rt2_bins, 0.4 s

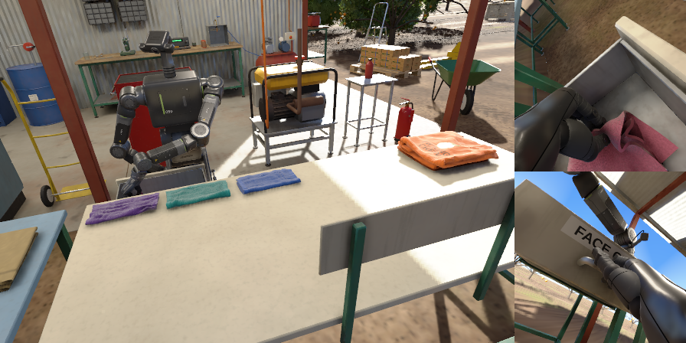R 210 -120 639, 92 3 -39, 39 -8 92, 0, tips 64 96 80, 23 82 105, 5 84 111, -13 83 106, -24 37 55. L 372 -272 697, 0 13 -99, 1 99 13, 0, tips 14 -36 123, 22 -49 125, 4 -50 127, -13 -47 122, -28 -49 109. Base. Camera 1762 17 1516, -85 20 -48, 26 96 -6

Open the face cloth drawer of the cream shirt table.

0 128 128 128 128 128 128 255 128 128 128 128 128 128 128 128 128 128 128 128 128 128 128 128 125 128 126 128 128 254 128 128 128 128 128 128 128 128 128 128 128 128 128 128 128 128 128 128
